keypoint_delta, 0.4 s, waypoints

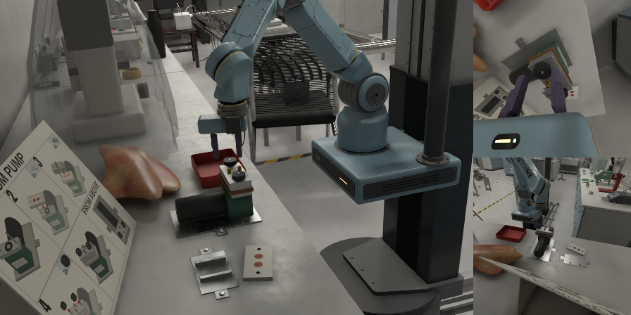R -34 434 1036, 0 100 0, 100 0 -3, 40. Camera 570, -3 40 92, 100 8 0

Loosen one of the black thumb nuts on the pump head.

R493500489524499547476500455
